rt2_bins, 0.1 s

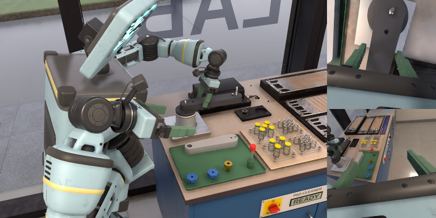R 136 -365 449, 90 10 -42, 13 -99 4, 110. L 515 145 132, -32 5 -95, 17 98 0, 67. Base. Camera -124 -922 860, 33 78 -52, 91 -42 -5

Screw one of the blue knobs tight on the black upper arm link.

0 128 128 128 128 128 128 0 128 128 130 128 128 128 100 128 128 128
